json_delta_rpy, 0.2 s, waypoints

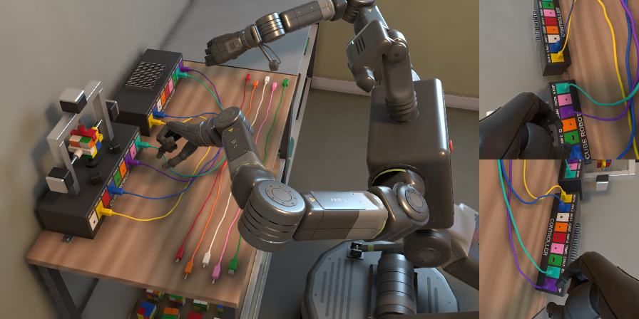R 649 -309 94, 59 -48 -65, 63 77 1, 12, tips 15 28 125, 15 67 125, 6 43 73, -10 41 65, -22 40 58. L 652 140 95, 60 48 -64, -64 77 -3, 12, tips 15 -28 124, 15 -67 126, 6 -42 73, -10 -41 65, -22 -40 58. Base. Camera 275 922 930, 16 -69 -70, -97 -23 0

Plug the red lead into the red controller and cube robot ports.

{"right": {"position": {"x": -34.4, "y": -15.0, "z": -0.3}, "rotation": {"roll": -0.4, "pitch": -0.1, "yaw": -11.5}, "thumb": {"thumb_x": -0.1, "thumb_y": 0.1, "thumb_z": 0.0}, "index": {"index_x": -0.2, "index_y": -0.4, "index_z": -0.1}, "middle": {"middle_x": -0.1, "middle_y": 1.0, "middle_z": 0.9}, "ring": {"ring_x": 0.0, "ring_y": 0.0, "ring_z": 0.1}, "little": {"little_x": 0.8, "little_y": 0.0, "little_z": 0.5}}, "left": {"position": {"x": -33.8, "y": 60.8, "z": -2.0}, "rotation": {"roll": 0.5, "pitch": 0.6, "yaw": 11.5}, "thumb": {"thumb_x": 0.4, "thumb_y": 0.1, "thumb_z": 0.0}, "index": {"index_x": -0.3, "index_y": 0.2, "index_z": 0.0}, "middle": {"middle_x": -0.2, "middle_y": -0.2, "middle_z": 0.4}, "ring": {"ring_x": -0.1, "ring_y": 0.1, "ring_z": 0.3}, "little": {"little_x": 0.1, "little_y": 0.0, "little_z": -0.1}}, "base": {"forward": 0.1, "left": 0.0, "turn_left": 0.0}}
